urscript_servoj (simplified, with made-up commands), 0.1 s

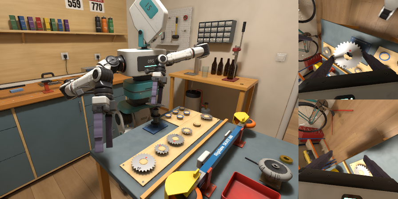R joints 49 63 -31 97 -129 89 -41, 565 -489 132, 48 -24 -84, -71 46 -53, 128. L joints 106 8 -96 115 -105 65 -30, 380 -124 141, 34 -38 -86, -51 70 -50, 116. Torso joints 361. Base. Camera 1025 -619 481, -77 53 -36, 57 82 0
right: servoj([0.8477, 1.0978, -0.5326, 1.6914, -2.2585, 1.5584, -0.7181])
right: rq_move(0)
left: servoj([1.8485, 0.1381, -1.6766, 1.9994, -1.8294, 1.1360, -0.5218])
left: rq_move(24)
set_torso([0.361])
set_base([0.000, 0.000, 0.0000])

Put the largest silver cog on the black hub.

right: servoj([0.8469, 1.0981, -0.5325, 1.6901, -2.2581, 1.5568, -0.7189])
left: servoj([1.8464, 0.1053, -1.6691, 1.9246, -1.7343, 1.1649, -0.5966])
left: rq_move(44)
